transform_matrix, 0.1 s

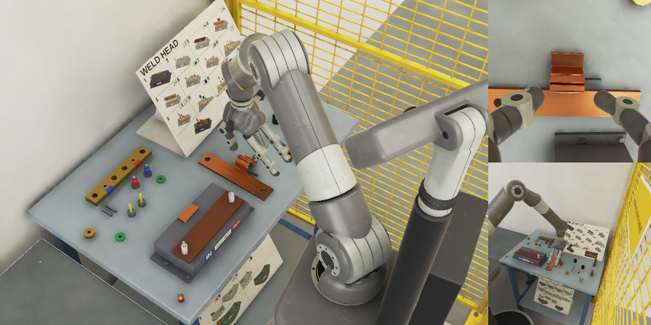R 479 -369 75, -5 1 -100, -98 17 5, 52, tips 0 -39 176, 30 125 157, 0 37 178, -30 124 157. Camera -68 748 1446, 29 -59 -75, -90 -44 0
matrix: -0.172 -0.984 -0.053 0.479 -0.985 0.171 0.012 -0.369 -0.003 0.054 -0.999 0.075; gripper: 0.052; thumb: 0.000 -0.039 0.176; index: 0.030 0.125 0.157; middle: 0.000 0.037 0.178; ring: -0.030 0.124 0.157

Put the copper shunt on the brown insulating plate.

matrix: -0.167 -0.985 -0.052 0.480 -0.986 0.167 0.010 -0.370 -0.001 0.053 -0.999 0.068; gripper: 0.055; thumb: 0.000 -0.040 0.176; middle: 0.000 0.039 0.178
